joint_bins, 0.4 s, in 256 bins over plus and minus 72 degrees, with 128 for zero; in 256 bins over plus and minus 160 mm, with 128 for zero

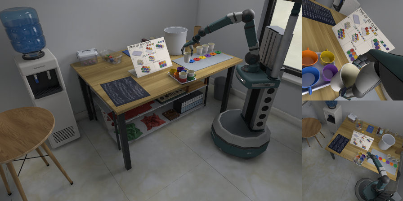R joints 24 11 109 23 3, 564 -202 933, 2 3 -100, 90 -44 0, 61, tips 15 8 124, 21 84 126, 4 84 126. Torso joints 477. Base. Camera 919 1623 1678, 0 -83 -56, -100 3 -4

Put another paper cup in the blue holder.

114 129 129 125 128 120 128 129 128 128 128 128 128 128 128 128 128 128 128
